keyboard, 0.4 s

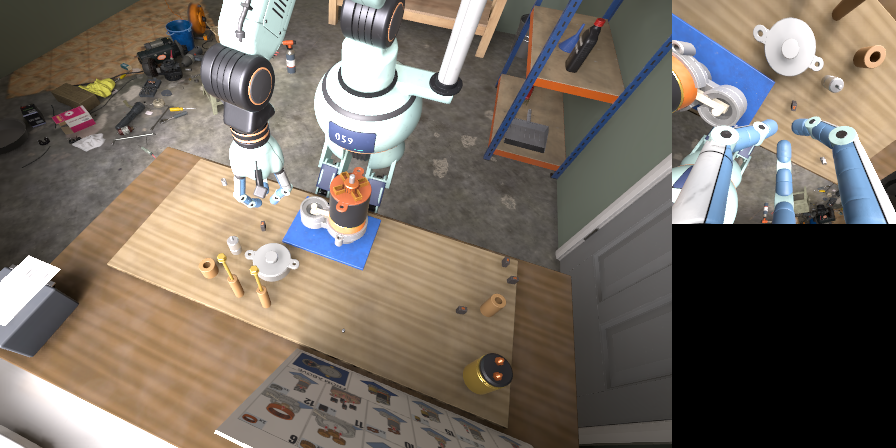R -121 509 418, 1 100 0, -96 1 29, 20, tips 0 -17 146, 16 9 145, -16 9 146. Base. Camera 1438, 3 82 57, 100 -4 0

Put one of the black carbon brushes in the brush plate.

> a18 f56 w4 q5 z3 thumb 0 -2 1 index 2 0 2 middle -2 2 2
